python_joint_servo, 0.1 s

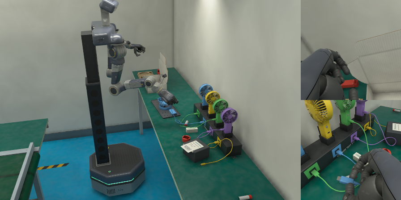R joints 54 -4 -17 109 3 -54 46, 445 -416 155, 57 19 -80, 32 -95 0, 2, tips 18 35 106, 19 58 108, 6 45 63, -10 43 56, -22 41 51. L joints 10 -3 51 137 48 -89 -15, 351 349 305, 44 -16 -88, -87 -34 -36, 17, tips 17 -25 106, 17 -70 108, 6 -44 74, -10 -41 66, -21 -39 60. Torso joints 694. Base. Camera -84 -2174 1051, 17 89 -43, 98 -21 -4
right.servo_j([0.938, -0.076, -0.298, 1.897, 0.052, -0.943, 0.803])
right.gripper.move(0.002)
right.move_thumb(0.018, 0.035, 0.106)
right.move_index(0.019, 0.058, 0.108)
right.move_middle(0.006, 0.045, 0.063)
right.move_ring(-0.010, 0.043, 0.056)
right.move_little(-0.022, 0.041, 0.051)
left.servo_j([0.179, -0.051, 0.891, 2.395, 0.840, -1.556, -0.264])
left.gripper.move(0.017)
left.move_thumb(0.017, -0.025, 0.106)
left.move_index(0.017, -0.070, 0.108)
left.move_middle(0.006, -0.044, 0.074)
left.move_ring(-0.010, -0.041, 0.066)
left.move_little(-0.021, -0.039, 0.060)
torso.move(0.694)
base.move(0.000, 0.000, 0.000)

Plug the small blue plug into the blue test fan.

right.servo_j([0.894, -0.047, -0.362, 1.904, -0.115, -0.968, 1.041])
right.gripper.move(0.000)
right.move_thumb(0.019, 0.040, 0.104)
right.move_index(0.020, 0.053, 0.105)
right.move_middle(0.006, 0.044, 0.063)
right.move_ring(-0.010, 0.044, 0.055)
right.move_little(-0.021, 0.041, 0.051)
left.move_ring(-0.010, -0.040, 0.066)
